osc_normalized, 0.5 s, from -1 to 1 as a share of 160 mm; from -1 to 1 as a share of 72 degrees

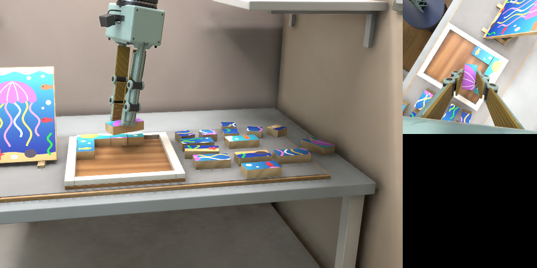R 808 -305 855, -8 15 -98, 91 41 -1, 38. Base. Camera -298 -250 1164, 93 -20 -31, -20 -98 2

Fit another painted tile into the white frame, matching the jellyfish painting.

[0.120, 0.159, -0.138, -0.002, 0.001, -0.290, 0.67, 0.000, 0.000, 0.000]
